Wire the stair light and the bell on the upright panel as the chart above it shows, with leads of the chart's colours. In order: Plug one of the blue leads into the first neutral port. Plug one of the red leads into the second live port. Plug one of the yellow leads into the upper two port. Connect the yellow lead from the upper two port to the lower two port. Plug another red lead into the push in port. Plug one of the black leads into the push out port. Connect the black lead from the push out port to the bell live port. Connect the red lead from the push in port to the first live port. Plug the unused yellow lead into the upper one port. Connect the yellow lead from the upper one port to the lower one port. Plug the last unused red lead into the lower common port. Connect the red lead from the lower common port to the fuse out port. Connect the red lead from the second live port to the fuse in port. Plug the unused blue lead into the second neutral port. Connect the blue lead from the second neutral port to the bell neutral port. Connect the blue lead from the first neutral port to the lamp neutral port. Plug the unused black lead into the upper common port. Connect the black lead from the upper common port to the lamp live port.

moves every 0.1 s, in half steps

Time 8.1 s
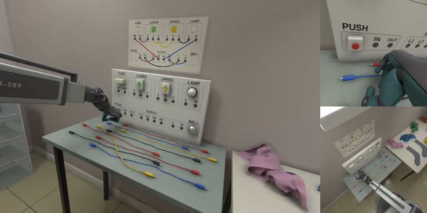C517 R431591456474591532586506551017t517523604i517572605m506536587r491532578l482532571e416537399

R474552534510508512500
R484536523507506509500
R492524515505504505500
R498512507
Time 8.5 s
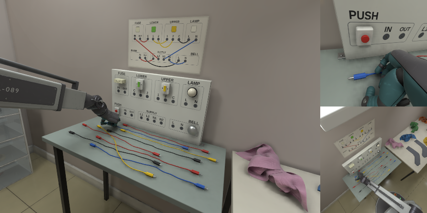C517 R427598461471588538587508548017t517523604i517572605m506536587r491532578l482532571e414546403

R501504502
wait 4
R504500499
hold
hold
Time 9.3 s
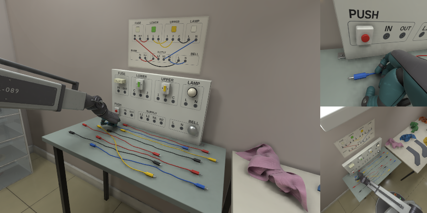C517 R427599461471588538587508548017t517523604i517572605m506536587r491532578l482532571e414546403

hold
R499502513t500501500
R495504526
R491510536500502500500
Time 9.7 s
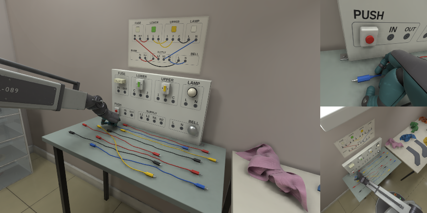C517 R426599465471588538587508548016t517524604i517572605m506536587r491532578l482532571e413547406

R491514536
R495516526
R498516515
R499512504
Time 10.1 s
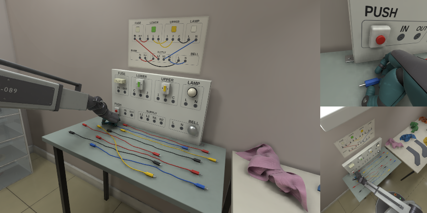C517 R425602470471588538588508547015t517524604i518570604m506536587r491532578l482532571e412550411

hold
Ri499502502
hold
Ri498503503
R501506502t500499500
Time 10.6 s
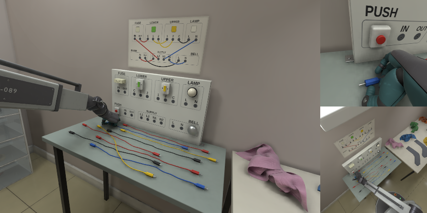C517 R425602470472588538588507547015t517524604i517570604m506536587r491532578l482532571e412550411

R498504501i498504503
R494506500499506502500
R491506498499510504500i498504503r500499499
R493514498499508504500
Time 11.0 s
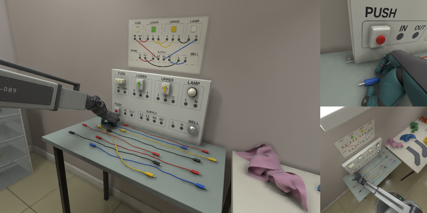C517 R424601470473588540590508543017t517523604i517573605m506536587r491531578l481532571e410550412

R496522499t500502500i499500502
R498524499t500505500i500496501
R498524499497500503500t501505500i500496501r500501500
hold
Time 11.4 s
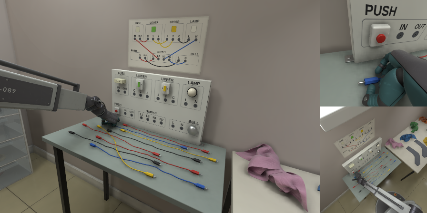C517 R424602470474588540590508543010t517527604i518568602m506536587r491531578l481532571e409550412

Ri499498502
Rt500502500i499499503
hold
Rt500503500i500499503
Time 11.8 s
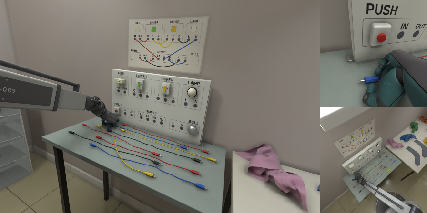C517 R424603470474588539590508543007t518529604i518565602m506536587r491532578l481532571e409550412

Rt500503500i500499503
Rt500503500i500499503
Rt499503499i499498502
Rt499504500i499498502
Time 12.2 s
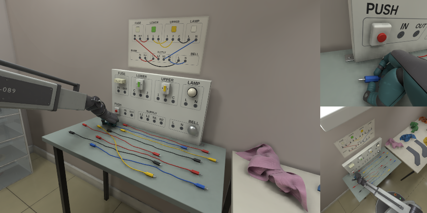C517 R424603470474588539590508543002t518532604i519562602m506536587r491532579l481532571e409550412

Rt499500499i499501502r500499499
Rt500504498i500498500m500499497r500499497l501500498
Rt500507497i501495499m500498496r500499496l502499496
Rt500508497i501494499m500498496
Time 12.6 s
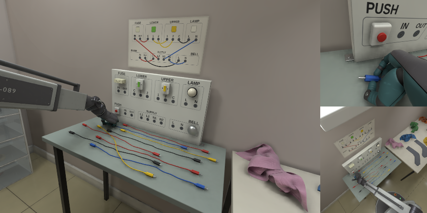C517 R424603470474588539590508543000t518534603i519560602m506535584r491531577l482532568e409550412

Rt500508497m500498496r501499496l502499496
Rt500508497i501494499m500498496r501499496l502499496
Rt500508497m500498496r501499496
R498510501t500508497m500499496r501499496l501499496
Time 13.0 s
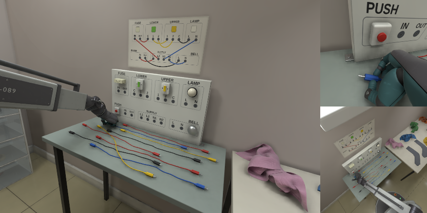C517 R424603470473588538590508543000t518536603i520559602m506532580r491531574l484530563e409550412

R501502502501500502500i500494498m500499496r500499496l501499496
R502492499500500500500t500508496m500499496r500499496
R500486494i501493497m500499496r500499496l500500498
R496480485t501507496i501494497m500499496r500499496
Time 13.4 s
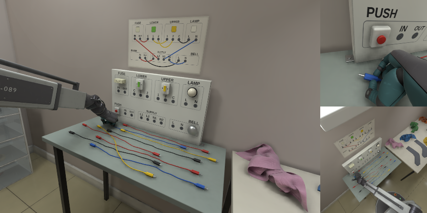C517 R423601469474589538590508543000t518536604i519559603m507531575r492529570l484530559e409549412

R494474479t501504498i501496498r500499496l500501499
R496466470500504500500t500503499i500497499m500501498r500499496
R499454459502510501500t500504498i501496498r500500496l500501500
R508448448502518501500t500505497i501495497m500501499l500501500
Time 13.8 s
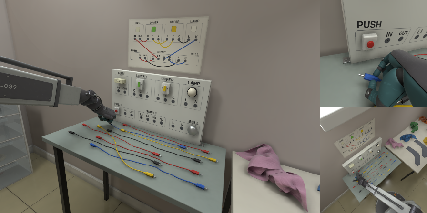C517 R423592461475588540592508538000t518536604i519560604m507532572r492529567l484531558e407542405

R527448440502528501500t500506497i501494497m500501498r500500497
R548452441503534503500t500507496i501493496r500500497
R564466446503536503500t501508496r500500497l501500500
R574478454502536501500i501492496r500500497
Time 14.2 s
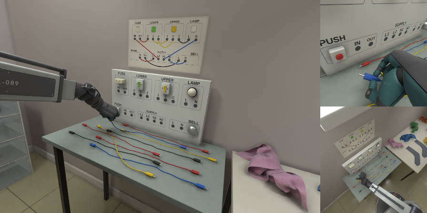C517 R434583449484587548598510514000t517536604i519559603m507533570r492529566l484531557e408534395

R585488461502538501500
R588496466503538503500t501508496
R594500471503538503500l500500501
R597504474502538501500
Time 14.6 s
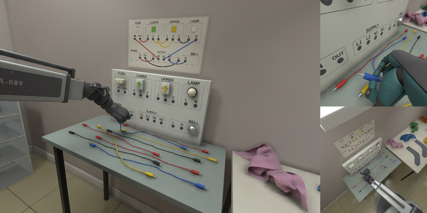C517 R453582442496585553598512487000t518536604i519559603m507533570r492529565l484531556e418532393

R596508479502538501500
R595510483502536501500
R596510487502536501500
R593512490502538501500
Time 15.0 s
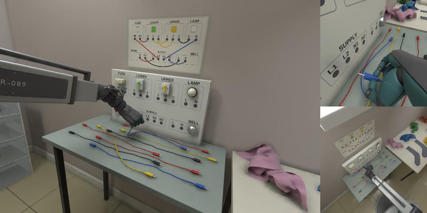C517 R474583439509584554591515461000t518536604i519559603m507533570r492529565l483531556e431534397

R586512496502536501500
R573510502502532501500
R559508508502528501500
R541504511502522501500
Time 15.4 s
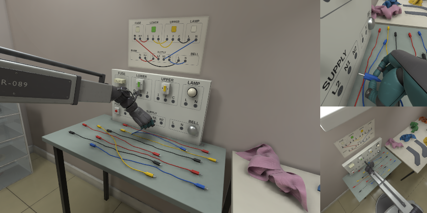C517 R488585440520583552580517442000t518536604i519559603m507533570r492529565l483531556e442536404

R527502513500514500500
R516500512500508500500
hold
hold
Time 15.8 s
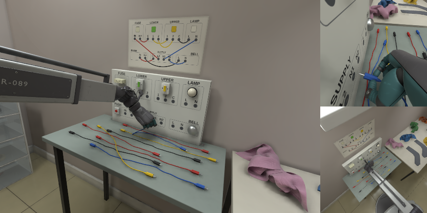C517 R491585441523583551577517438000t518536604i519559603m507533570r492529565l483531556e445536409

hold
hold
R502502499
hold
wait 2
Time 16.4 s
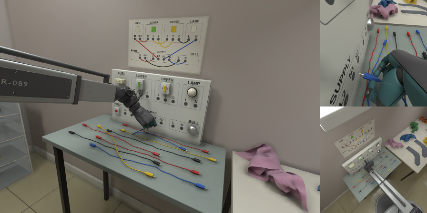C517 R491586441523583551577517438000t518536604i519559603m507533570r492529565l483531556e445537409

hold
hold
hold
hold
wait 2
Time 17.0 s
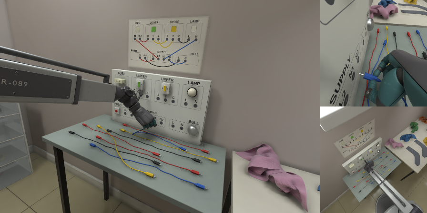C517 R491586441523583551577517438000t518536604i519559603m507533570r492529565l483531556e445537409

hold
hold
hold
hold
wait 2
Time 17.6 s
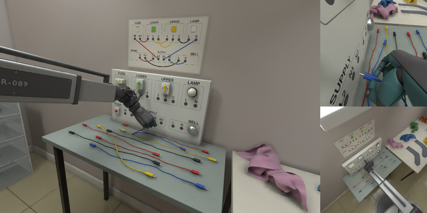C517 R491586441523583551577517438000t518536604i519559603m507533570r492529565l483531556e445537409

hold
hold
hold
hold
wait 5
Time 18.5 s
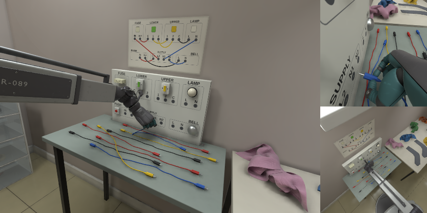C517 R491586441523583551577517438000t518536604i519559603m507533570r492529565l483531556e445537409

hold
Rt500509495i501493497
hold
hold
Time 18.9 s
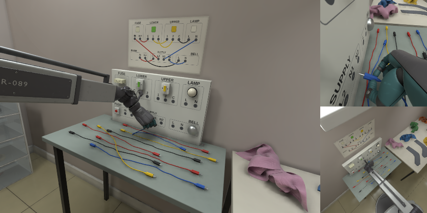C517 R491586441523583551577517438000t518537604i519559604m507533570r492529565l483531556e445537409

hold
hold
hold
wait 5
R501504502500498500500
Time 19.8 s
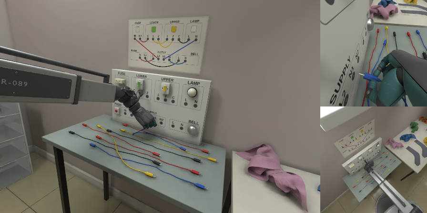C517 R491586442523583551577517438000t518537604i519559604m507533570r492529565l483531556e445537409

R501506504500494500500
R504508505501490498500
R504510505501490498500
R504510505502492499500
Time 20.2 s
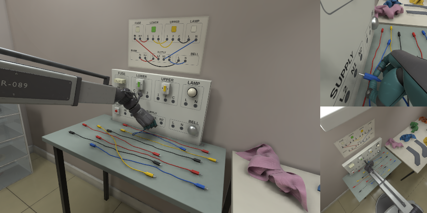C517 R491588443520582553581517444000t518537604i519559604m507533570r492529565l483531556e445539408

R504506505
R506502507500498500500
R506500507500498500500
R504500507
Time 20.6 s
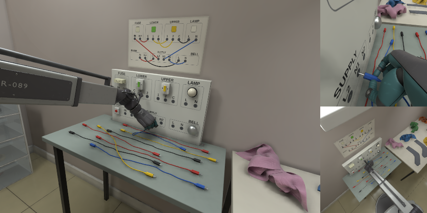C517 R492588444519582554582517445000t518537604i519559604m507533570r492529565l483531556e446539408

hold
R502500501
Rt501507496i502492495
hold
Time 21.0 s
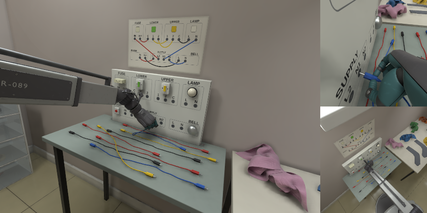C517 R492588445519582554582517445000t518537604i519559604m507533570r492529565l483531556e447539409

hold
hold
hold
hold
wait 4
